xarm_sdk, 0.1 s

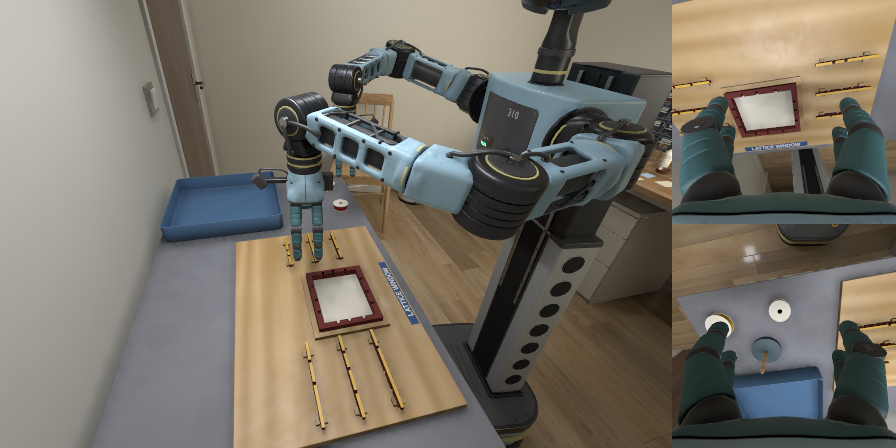R 458 -180 152, 0 1 -100, 0 100 1, 112, tips 19 -66 131, 19 66 131, -19 66 131, -19 -66 131. L 564 164 155, 0 1 -100, 0 -100 -1, 112, tips 19 66 131, 19 -66 131, -19 -66 131, -19 66 131. Base. Camera 561 692 518, -8 -83 -55, -100 9 2
right.set_servo_cartesian([457.9, -180.3, 152.0, 179.4, 0.1, 180.0])
right.set_gripper_position(850)
right.move_thumb(18.6, -65.9, 131.1)
right.move_index(18.6, 65.7, 131.2)
right.move_middle(-18.6, 65.7, 131.2)
right.move_ring(-18.6, -65.7, 131.2)
left.set_servo_cartesian([564.1, 163.9, 154.5, -179.5, 0.2, -0.2])
left.set_gripper_position(850)
left.move_thumb(18.6, 66.1, 131.0)
left.move_index(18.6, -66.1, 131.0)
left.move_middle(-18.6, -66.1, 131.0)
left.move_ring(-18.6, 66.1, 131.0)
base.move(0.0, 0.0, 0.0)

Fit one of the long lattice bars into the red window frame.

right.set_servo_cartesian([459.6, -172.3, 152.7, 180.0, 0.0, 180.0])
left.set_servo_cartesian([565.7, 172.4, 151.8, -180.0, 0.4, -0.2])
base.move(12.3, 45.3, 2.5)
